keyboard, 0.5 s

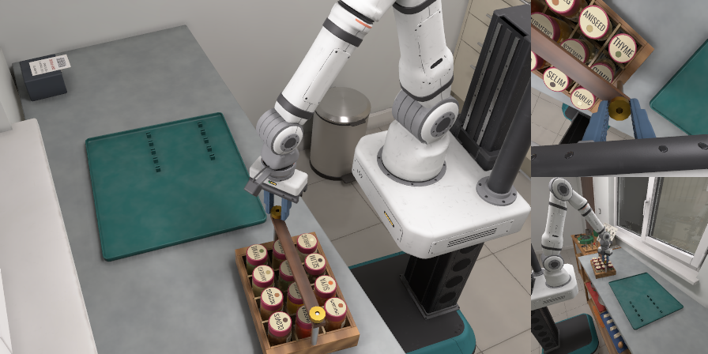R 30 909 791, 0 100 0, -87 0 50, 27. Base. Camera 1071, 0 71 70, 100 0 0

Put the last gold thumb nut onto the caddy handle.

> s1 e58 x9
